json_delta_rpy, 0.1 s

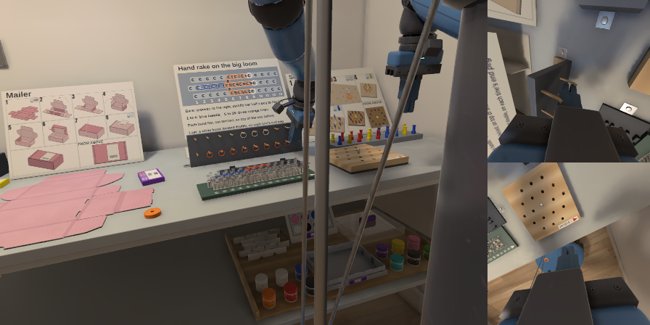R 435 -187 164, 14 0 -99, 0 -100 0, 2. L 678 42 51, 39 17 -90, -88 -24 -42, 2. Base. Camera -223 172 250, 96 4 -28, 2 -100 -8

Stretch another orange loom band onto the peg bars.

{"right": {"grip": 0.06}, "left": {"grip": 0.15}}
